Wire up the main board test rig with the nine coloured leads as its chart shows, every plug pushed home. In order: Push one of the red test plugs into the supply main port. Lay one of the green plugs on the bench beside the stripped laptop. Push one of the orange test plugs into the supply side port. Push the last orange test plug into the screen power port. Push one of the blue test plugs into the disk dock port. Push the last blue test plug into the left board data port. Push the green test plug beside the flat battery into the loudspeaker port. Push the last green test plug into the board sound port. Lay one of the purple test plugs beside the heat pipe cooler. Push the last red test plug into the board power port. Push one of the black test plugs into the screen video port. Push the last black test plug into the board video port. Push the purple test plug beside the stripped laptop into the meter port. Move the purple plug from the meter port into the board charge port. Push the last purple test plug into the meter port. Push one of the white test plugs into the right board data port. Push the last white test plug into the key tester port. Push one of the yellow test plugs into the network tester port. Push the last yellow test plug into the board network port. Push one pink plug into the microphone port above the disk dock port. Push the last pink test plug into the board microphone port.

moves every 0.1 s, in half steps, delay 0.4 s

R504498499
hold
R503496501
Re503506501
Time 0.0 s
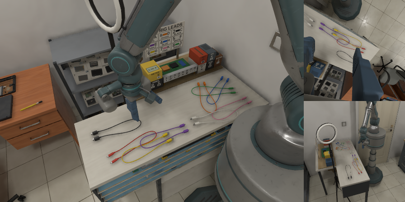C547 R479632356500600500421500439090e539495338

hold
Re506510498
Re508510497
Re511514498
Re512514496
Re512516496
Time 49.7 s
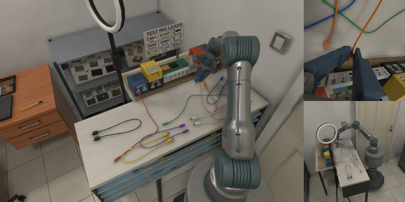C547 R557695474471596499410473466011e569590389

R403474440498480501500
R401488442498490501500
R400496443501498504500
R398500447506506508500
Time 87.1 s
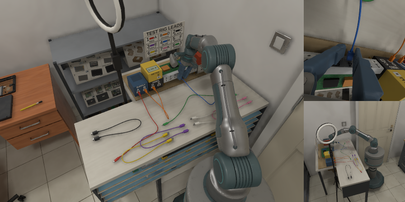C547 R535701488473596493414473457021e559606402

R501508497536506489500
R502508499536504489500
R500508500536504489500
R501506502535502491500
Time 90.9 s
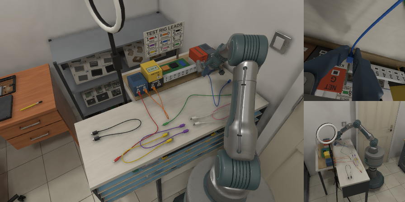C547 R581700496481590539409499458015e579593391

R494524538
R486510519
hold
hold
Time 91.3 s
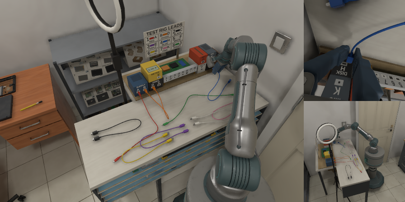C547 R597706505485595529409499458015e585609402

hold
R498496501502500503500
R496494505
R494494509502500503500
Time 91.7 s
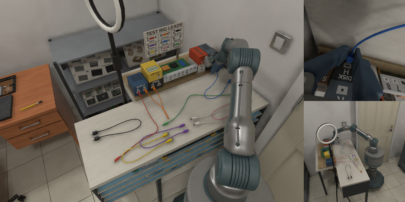C547 R596708509486595529409500458015e584612404

R491496511
R492498510
R496496508
R496496505
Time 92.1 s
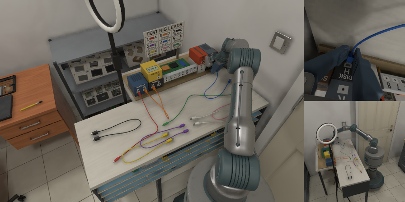C547 R595708511485594530409499458015e585613404

R495496503
R495496503
hold
hold
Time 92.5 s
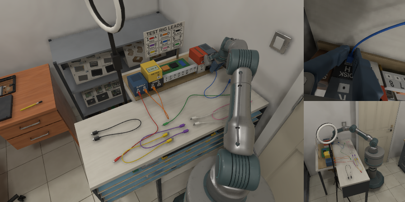C547 R594708513484594530409498458015e584615405

R497496502497500507500
R495494503497502509500
R498496504502500496500
R499498506509500482500
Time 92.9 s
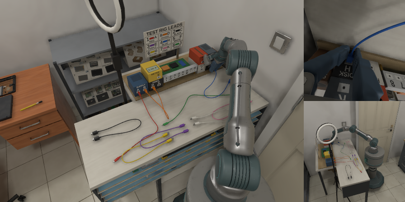C547 R594708513484594530409498458015e584615406

R499496506505500489500
R498496504498500504500
R498496504498500508500
R498496504
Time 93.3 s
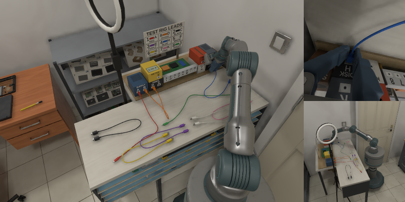C547 R594708514485594530409498459015e583615406

hold
hold
R496496505
R497496507
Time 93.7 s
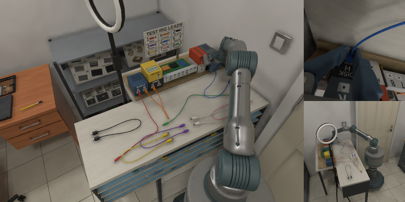C547 R593708514484594530409497458015e584616406

R495496511
R494496512
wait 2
R498496504
hold
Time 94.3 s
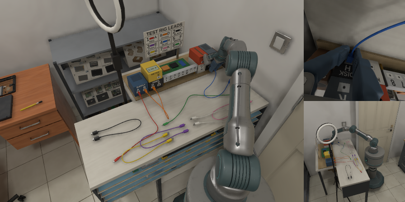C547 R593708514484594529409497459015e584617407

hold
R500496500
R501496497
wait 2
R501496497500500500535
hold
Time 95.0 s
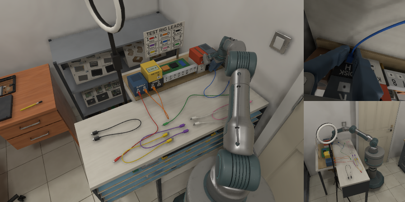C547 R593708515484594530409498459015e584617407

hold
hold
hold
hold
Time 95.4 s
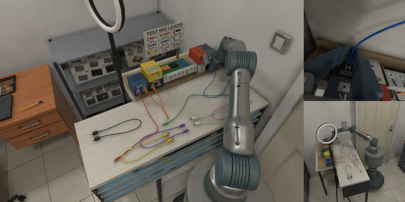C547 R593708515484594530409498458019e584617407

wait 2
R501494497
R500486493
R502474489
R504458485
R509450477
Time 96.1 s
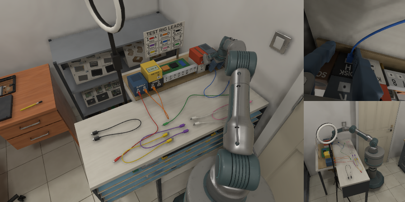C547 R593708515484594530409498459050e584617407

R521454446
R532464422
R524478440
hold
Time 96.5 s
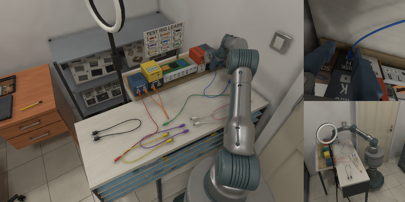C547 R594701512484594530409498459050e584611403

hold
hold
R509492489495520496510
R521488481489542495500
